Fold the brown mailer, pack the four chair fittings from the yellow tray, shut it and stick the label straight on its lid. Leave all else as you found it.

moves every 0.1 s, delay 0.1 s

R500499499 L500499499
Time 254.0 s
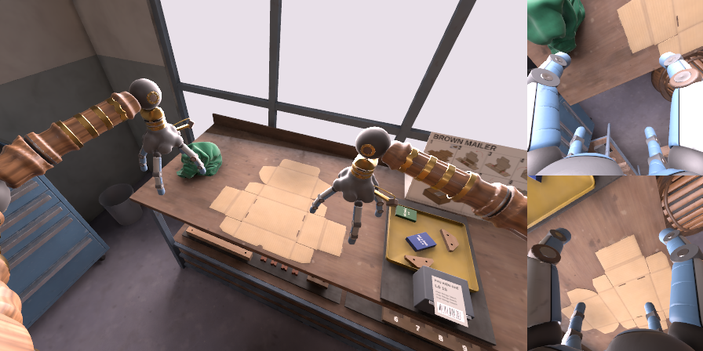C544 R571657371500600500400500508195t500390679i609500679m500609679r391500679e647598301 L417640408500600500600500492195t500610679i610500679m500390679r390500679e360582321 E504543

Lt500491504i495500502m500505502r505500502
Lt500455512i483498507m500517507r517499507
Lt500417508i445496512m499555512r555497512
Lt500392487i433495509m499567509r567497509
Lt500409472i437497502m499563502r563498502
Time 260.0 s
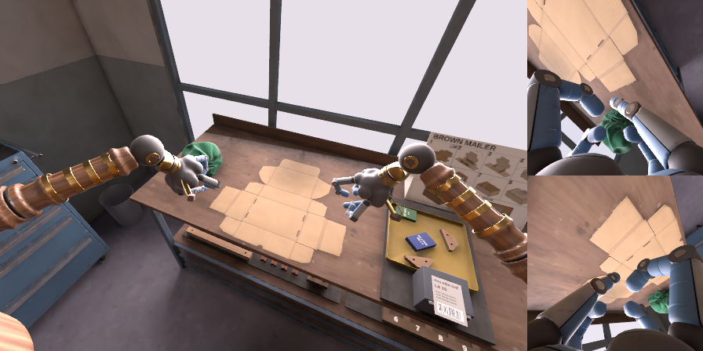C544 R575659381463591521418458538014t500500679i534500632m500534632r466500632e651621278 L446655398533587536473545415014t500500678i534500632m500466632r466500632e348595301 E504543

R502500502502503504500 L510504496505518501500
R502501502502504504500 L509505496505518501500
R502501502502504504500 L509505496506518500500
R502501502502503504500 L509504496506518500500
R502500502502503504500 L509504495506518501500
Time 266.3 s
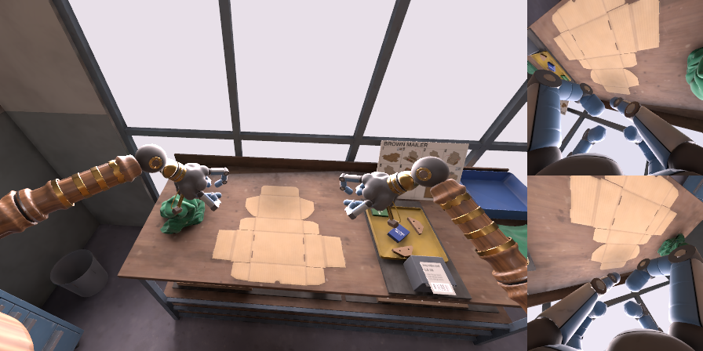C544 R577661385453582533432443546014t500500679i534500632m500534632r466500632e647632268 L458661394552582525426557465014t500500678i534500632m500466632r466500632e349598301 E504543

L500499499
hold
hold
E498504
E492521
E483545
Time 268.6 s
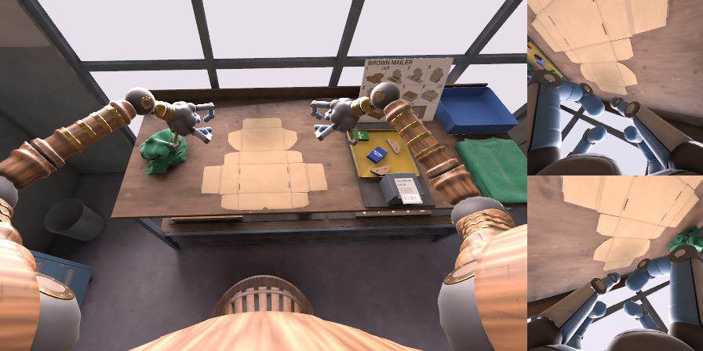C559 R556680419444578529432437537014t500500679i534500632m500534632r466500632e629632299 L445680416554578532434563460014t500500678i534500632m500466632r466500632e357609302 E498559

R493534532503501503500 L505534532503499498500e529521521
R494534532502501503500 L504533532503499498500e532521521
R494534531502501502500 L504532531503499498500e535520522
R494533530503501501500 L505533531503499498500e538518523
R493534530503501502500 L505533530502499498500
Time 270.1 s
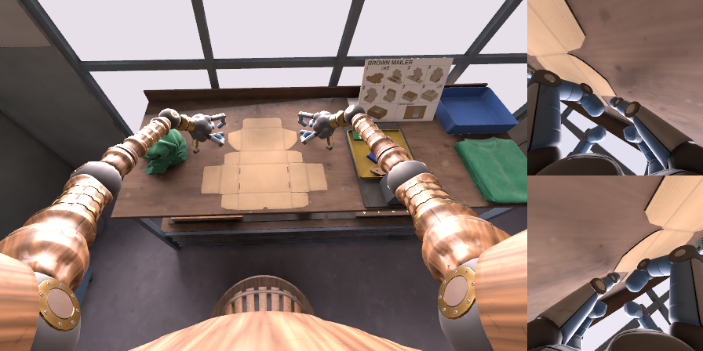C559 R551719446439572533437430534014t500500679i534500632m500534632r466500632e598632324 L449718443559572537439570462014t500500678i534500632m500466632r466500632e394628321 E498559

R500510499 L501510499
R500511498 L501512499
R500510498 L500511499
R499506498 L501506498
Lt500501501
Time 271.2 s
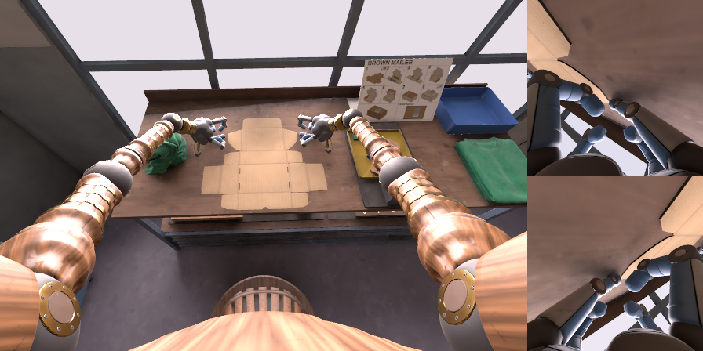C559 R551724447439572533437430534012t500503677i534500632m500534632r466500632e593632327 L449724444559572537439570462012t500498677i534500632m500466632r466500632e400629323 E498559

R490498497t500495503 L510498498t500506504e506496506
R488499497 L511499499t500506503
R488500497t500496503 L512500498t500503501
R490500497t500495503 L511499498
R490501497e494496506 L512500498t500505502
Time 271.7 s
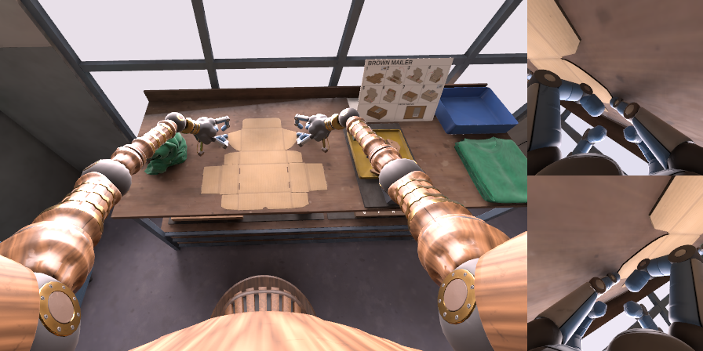C559 R547723447439572534437431534016t500499680i534500632m500534632r466500632e594633326 L452723444558572537439569462016t500501679i534500632m500466632r466500632e399629323 E498559

Rt500496502e493496507 Lt500504502
Rt500497501
R490503496t500497501 Lt500502501
Rt500498501
Lt500501501
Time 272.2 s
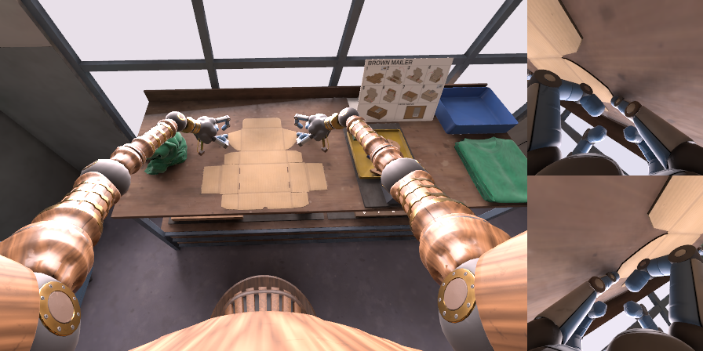C559 R547723447440572534436431534016t500498679i534500632m500534632r466500632e595632326 L453723445558572537438569462017t500502680i534500632m500466632r466500632e399628324 E498559

R490502497499499500500t500499501 L511502498499501500500
R489498497499499494500 L512498498499501506500t500501500
R487493496500499488500t500499500 L514493498499501512500t500503501
R486491496500499486500 L515490497499501514500t500501500
R487490496500499485500 L515488497499501515500t500497498
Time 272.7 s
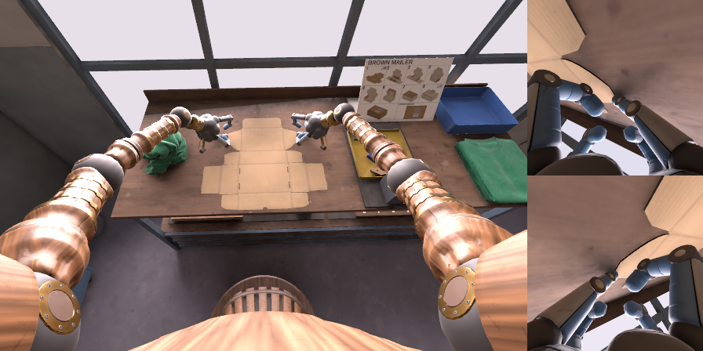C559 R545721447452581534426442534022t500492683i534500632m500534632r466500632e600631325 L454721444546581536428558462023t500508683i534500632m500466632r466500632e395622325 E498559

R487488496500499485500 L514488498499501515500t500495498e506471520
R487486497500500486500t500507497 L513486499500500514500e510471522
R486486497501500487500t500509496 L513485498500500513500t500490495
R486487497501499488500t500512494 L514486498499501512500t500489495
R484488497500499489500 L515487498499501511500t500487494
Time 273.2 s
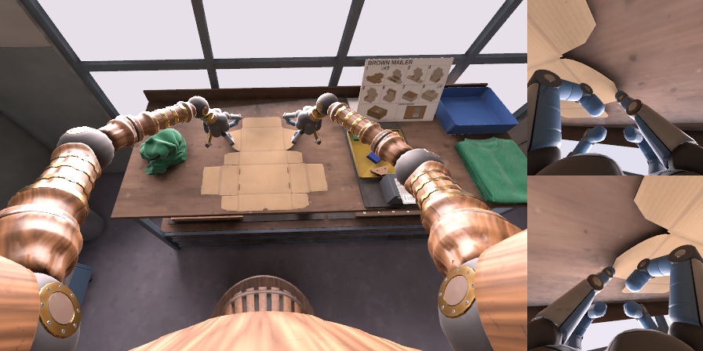C559 R542715446476591535413465533028t500487685i534500632m500534632r466500632e601624329 L458715444521591536415535462028t500513685i534500632m500466632r466500632e396607335 E498559

R483489497500500488500t500516492 L517488499499500512500t500480490
R480490497500500488500t500518491e479484520 L519489499499500512500t500478489
R479492497500500489500t500519490 L521491499500501511500t500477488
R490494499500500492500t500506497 L509495500500500508500t500497498
Rt500497502 L502496499t500506503
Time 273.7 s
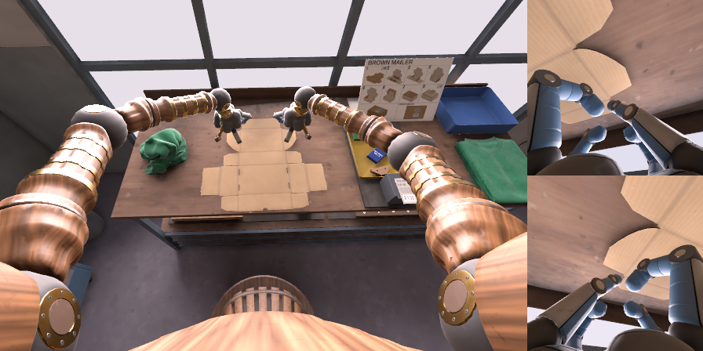C559 R535711445496594535407483533009t500506675i534500632m500534632r466500632e594617336 L464711444502594535409517462007t500492674i534500632m500466632r466500632e406600342 E498559

Rt500495503 Lt500508505
Rt500496502
Rt500498501
hold
R503500499500500504500 L497500498500500497500
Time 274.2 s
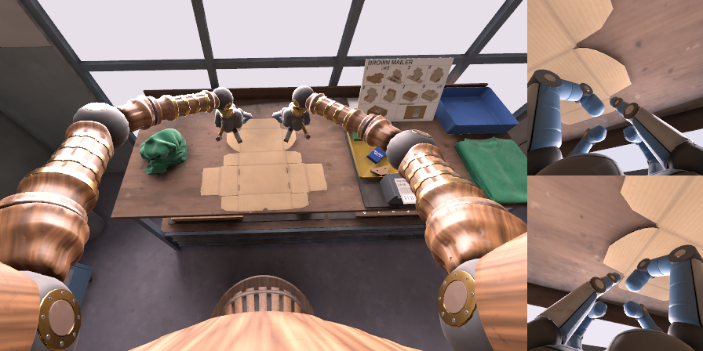C559 R535710446496594535407484533014t500500678i534500632m500534632r466500632e594617337 L464710444502594535409516462015t500500679i534500632m500466632r466500632e407600342 E498559

R508502499500500510500 L490502497500500490500e485508492
R513503499500500514500 L485503496501500486500
R514502498499499515500 L483502497501500484500
R514502498499499516500 L483502497501500484500
R514503499500500516500 L483503497501499484500
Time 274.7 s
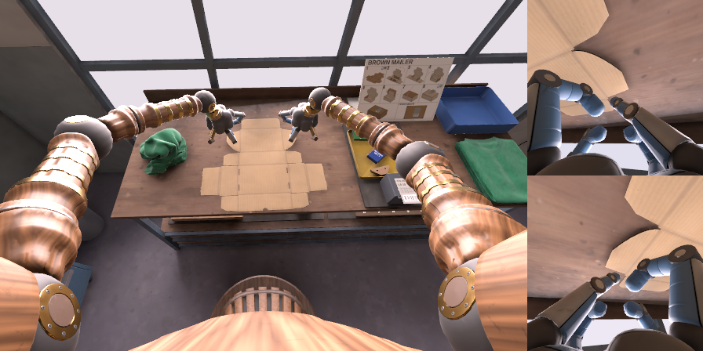C559 R540712446473590533413462533014t500500678i534500632m500534632r466500632e603623329 L458712443524590535416537461015t500500679i534500632m500466632r466500632e393606334 E498559

R514505499500500515500 L484504497501499484500
R514504499500500515500 L484504497501500484500
R514504499500500516500 L484504496501500484500
R513506498499499516500 L484505496501500485500
R512509499499499514500 L486509497501500486500
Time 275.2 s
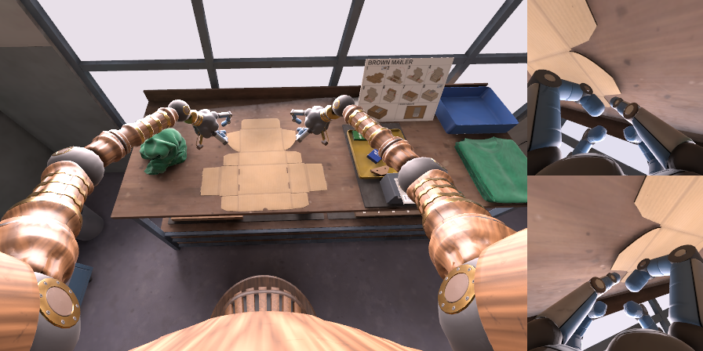C559 R547714446448579532428439533014t500500678i534500632m500534632r466500632e603630324 L450714442549579536430561461015t500500679i534500632m500466632r466500632e387620322 E498559

R510515499500500512500 L488515497501499488500
R506515498500500508500 L493515497501499492500
L497507498501500496500
R501500498
hold
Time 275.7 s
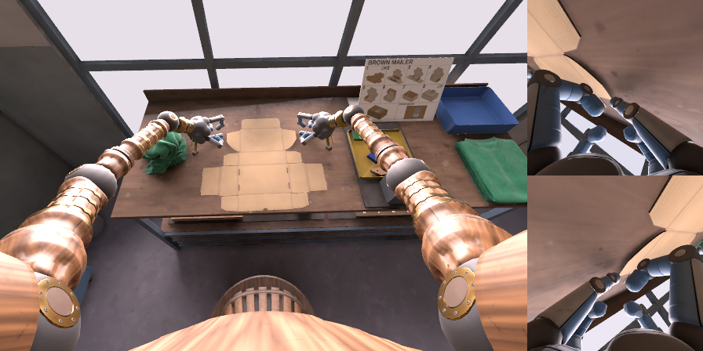C559 R550720446438572532436431533014t500500678i534500632m500534632r466500632e598631325 L447720441559572537439570462015t500500679i534500632m500466632r466500632e391628319 E498559

R500498498
hold
hold
R499498498
R499497498 L500499498
hold
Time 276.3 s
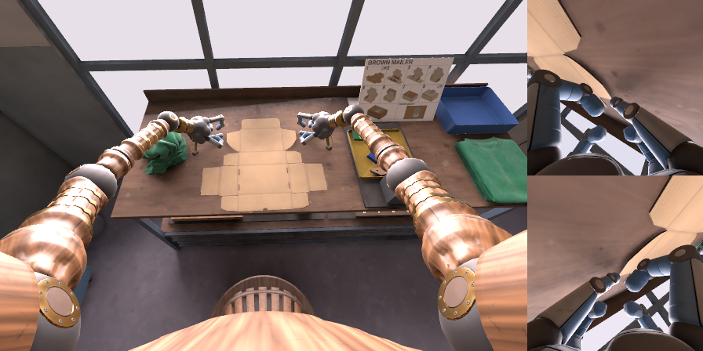C559 R550720446439572532436431533014t500500678i534500632m500534632r466500632e598631325 L447720441559572537439570462015t500500679i534500632m500466632r466500632e391628319 E498559

hold
hold
R499502498 L501504499e510497508
R497506499 L502508499e514499509
R496507499 L503507499
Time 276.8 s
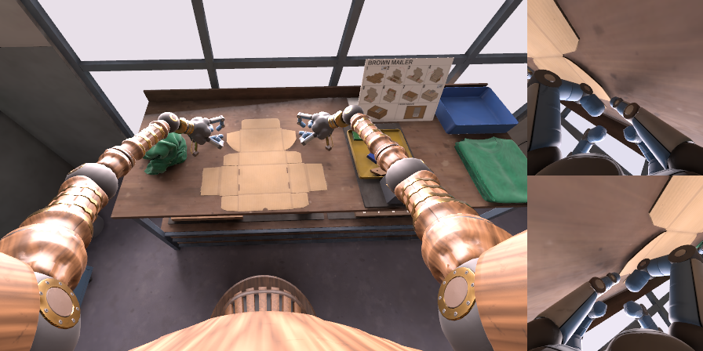C559 R549721446439572532436431533014t500500678i534500632m500534632r466500632e596631326 L447722442559572537439570462015t500500679i534500632m500466632r466500632e393628320 E498559

R497504498 L504505499
R495501497 L505501499
R494500497 L507499498
R492499497 L508499498500500501500
R491498498501500498500 L509499499500500502500t500502500
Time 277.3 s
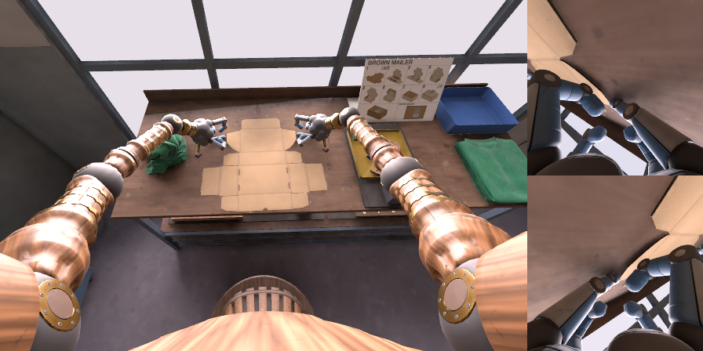C559 R546723446439572532436431533014t500500678i534500632m500534632r466500632e594632326 L450724442558572537439569462013t500499678i534500632m500466632r466500632e395629321 E498559

R491498498 L510498499500500503500
R492498498500500498500e496495505 L509498499
R492498497 L508499498500500501500
hold
hold
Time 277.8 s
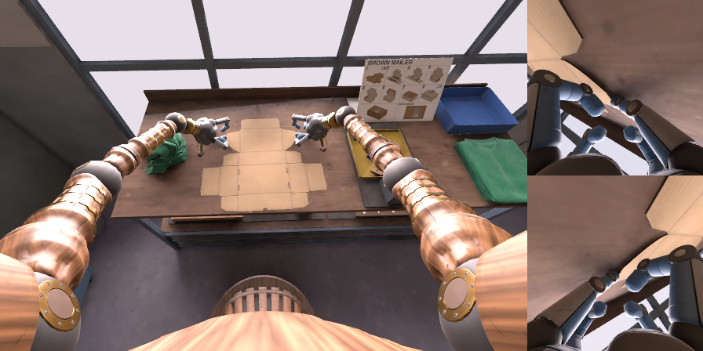C559 R544723446441574532434433533017t500498680i534500632m500534632r466500632e596632326 L452723442555574538437567461016t500502679i534500632m500466632r466500632e394627321 E498559

R492498497500499496500t500503499 L509498498499501504500
R490495497501500491500t500504498 L511495498499500509500t500499500
R489494497501500489500 L512493498499500511500t500499501
R489494497500499489500t500506497 L512493498499501511500t500499500
R489493497500499490500t500507496 L512493498499501510500t500494498e506480517
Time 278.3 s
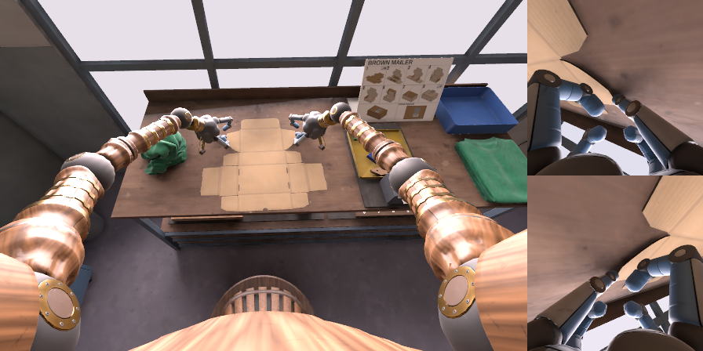C559 R544721446454582533424444533019t500496681i534500632m500534632r466500632e600630326 L453721442543582537427556460022t500507683i534500632m500466632r466500632e391620325 E498559

R489494497500499491500t500508496 L511494498499501509500t500494497e508481517
R490494497500499492500t500508496 L509493498499501508500t500492496e510483515
R490493498500499492500t500508496 L509492498499500507500t500491495
L508494498500500505500t500489495
Rt500507496 Lt500487493
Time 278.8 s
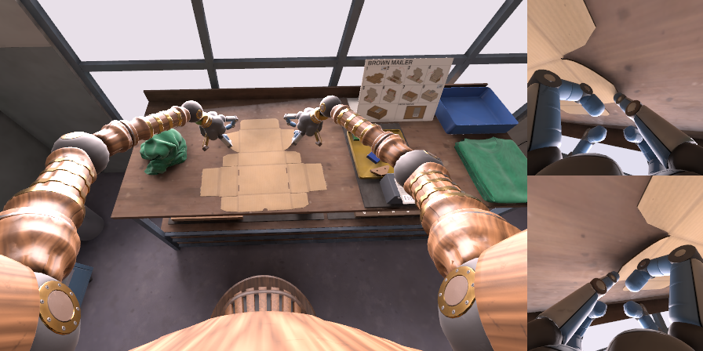C559 R542718446467588533416456532015t500499680i534500632m500534632r466500632e601626328 L455719442529588537419543460022t500508683i534500632m500466632r466500632e392610331 E498559

R495500497500500500500 Lt500486492
Lt500487493
hold
Rt500497501 Lt500503502
Rt500496502 Lt500505503
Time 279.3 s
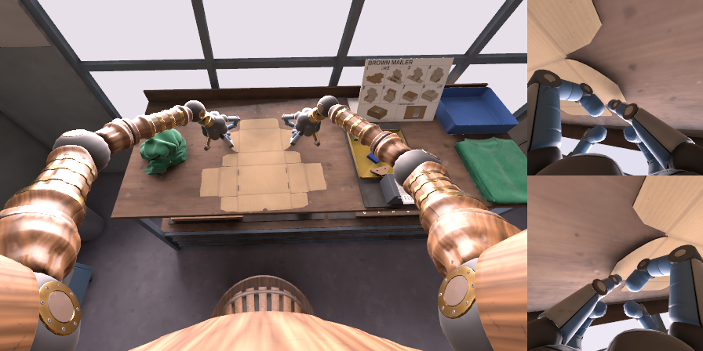C559 R540718445467588533416456532010t500504676i534500632m500534632r466500632e601626328 L456719442530588536419544460010t500495676i534500632m500466632r466500632e392610331 E498559

Rt500496502 L499498498t500505503
R502499499 L499498498
hold
L500498499
hold
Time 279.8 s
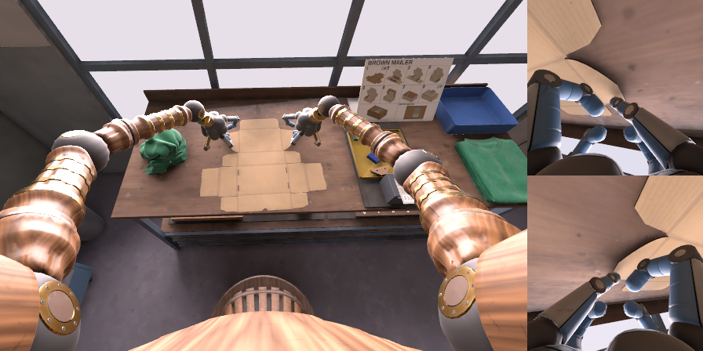C559 R541718445467588533416456532014t500500678i534500632m500534632r466500632e601626328 L456718442530588536419544460015t500500679i534500632m500466632r466500632e392610331 E498559

R500498498
R503499498500500504500 L496499498500500496500
R508499499499499511500 L488499497500500489500
R512500500499499516500 L482500496501500484500
R513500500499500517500 L481501495502499483500
R512504500499500516500 L483505496501499484500
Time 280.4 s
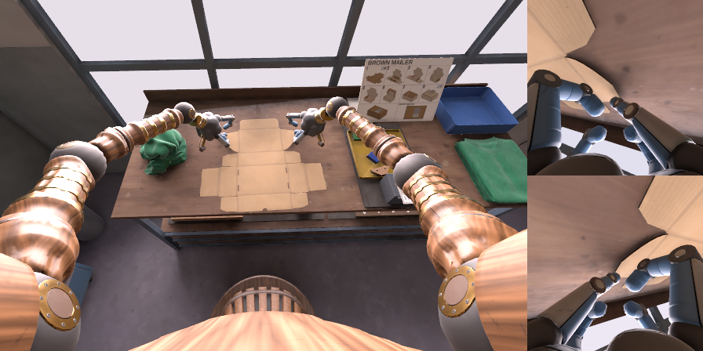C559 R544719446452582532425443532014t500500678i534500632m500534632r466500632e600630325 L451718441544582537428557460015t500500679i534500632m500466632r466500632e387620322 E498559

R510511500500499514500 L485511497501500486500
R507512499500500509500 L491512497501500490500
R503505498500500504500 L497506498
hold
L500498498
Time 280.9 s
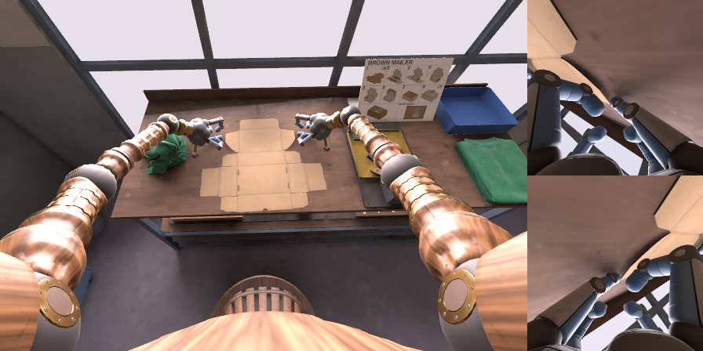C559 R548722446437572531436430532014t500500678i534500632m500534632r466500632e594630327 L446722440558572538440569460015t500500679i534500632m500466632r466500632e391628318 E498559

hold
R500499498
hold
hold
L501499499
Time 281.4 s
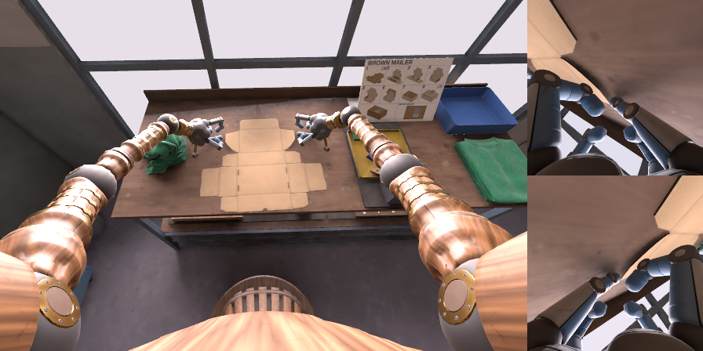C559 R548722446438572531436430532014t500500678i534500632m500534632r466500632e594630328 L446722440558572538440569460015t500500679i534500632m500466632r466500632e391628319 E498559

L501499498
hold
hold
R498501497 L502501498
R495503497 L505504498
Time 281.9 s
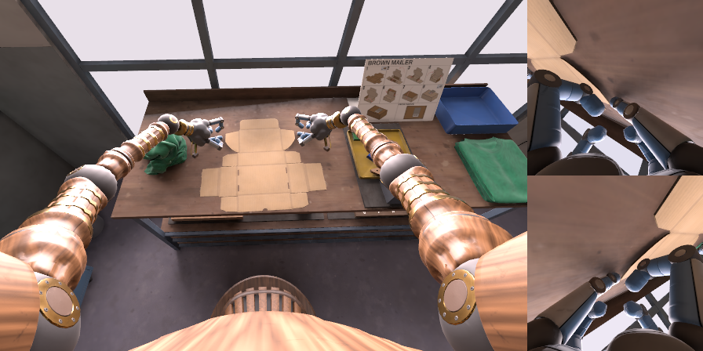C559 R548722446438572531436431532014t500500678i534500632m500534632r466500632e594630328 L446722440558572538440569460015t500500679i534500632m500466632r466500632e391628319 E498559

R493502497 L507503499
R492499497 L508500499
R492499497t500499501 L508499499t500502501
R492499497 L508499499
R492499497t500498501 L508499499t500503501e507498506
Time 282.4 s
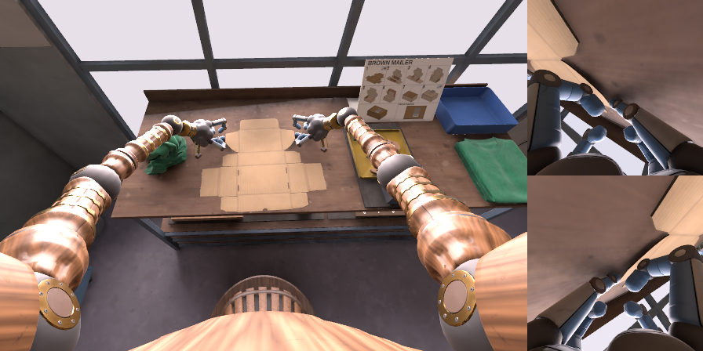C559 R544724446438572531436431532013t500501678i534500632m500534632r466500632e592631328 L450724441558572538439569461013t500498678i534500632m500466632r466500632e394629320 E498559

R492499497 L509499499e507498506
R492499497t500498501 L509499499t500503501e509500505
Le508500504
hold
Rt500497502
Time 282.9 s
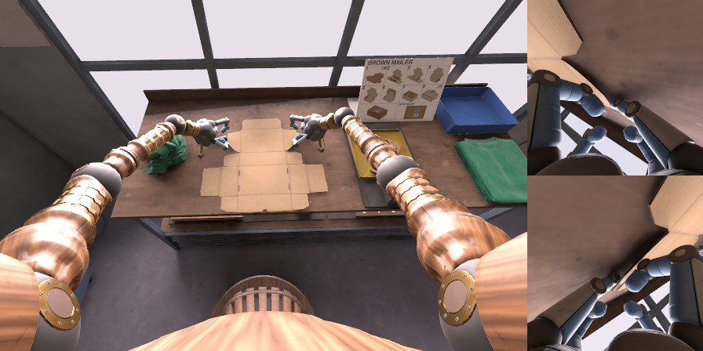C559 R541724446438572531436431532013t500501678i534500632m500534632r466500632e592632328 L452724441558572538440569460014t500499678i534500632m500466632r466500632e394628320 E498559

L501497498t500502501
L508485497500501500500
Rt500496502 L517474496500502500500t500501501
L528474495t500500501e495487508
Rt500495502 L538482496499501501500
L543491497
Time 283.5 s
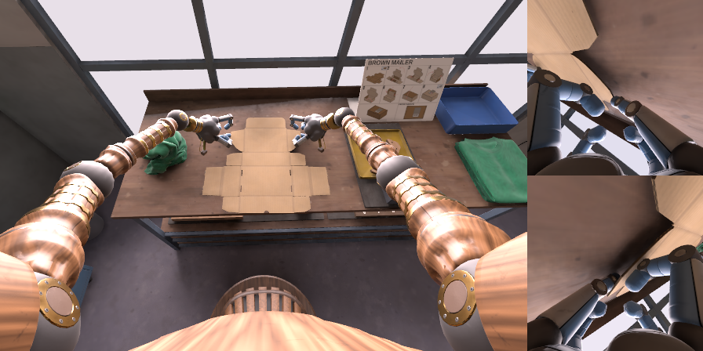C559 R541723446438572531436430532014t500501679i534500632m500534632r466500632e592632328 L462715440558573537439569461017t500502680i534500632m500466632r466500632e390623322 E498559

L544497498500500501500
L544502498500500501500t500501500e525498515
L544505498e529498516
L545506498500500500500t500498499
Rt500496502 L548508496499501500500t500494497
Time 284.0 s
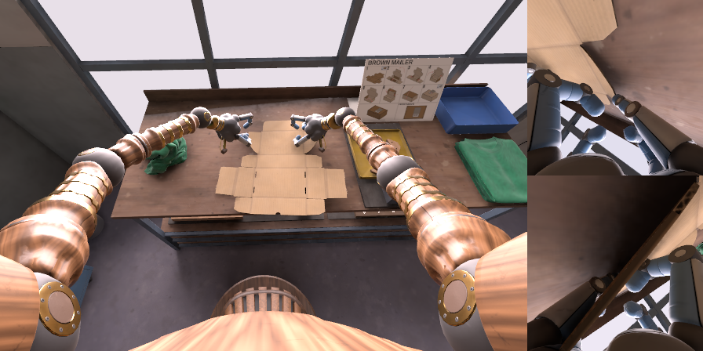C559 R544723446438572531436430532016t500499679i534500632m500534632r465498632e593631328 L482715440556574537437567460020t500505681i534500632m500466632r466500632e399621329 E498559

L542516494t500494497
Rt500499501r502503501 L531526494t500504502
Rt500500501r502502501 L508524500t500504502
Rt500499501 L499520498t500503501i499503502
L498524497t500504502i498503503
